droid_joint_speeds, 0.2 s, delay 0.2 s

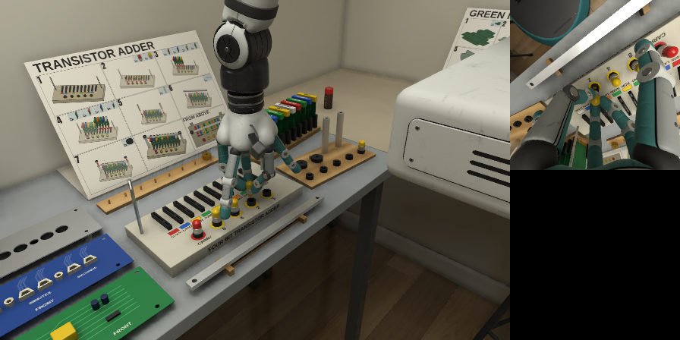R joints -14 41 121 0 18 10, 473 101 69, 0 0 -100, 100 6 0, 9, tips 0 -12 146, 90 -29 145, 8 11 146, -7 10 146, -97 -31 142. Torso joints 783. Base. Camera 29 490 441, 64 -58 -50, -69 -72 -4

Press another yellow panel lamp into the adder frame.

[0.00, 0.06, -0.01, 0.00, -0.04, 0.00, 1.00, 0.000, 0.000, 0.000, 0.000, 0.000, 0.000, 0.000, 0.000, 0.000, 0.000, 0.000, 0.000, 0.000, 0.000, 0.000, 0.000, 0.000, 0.000, 0.00]
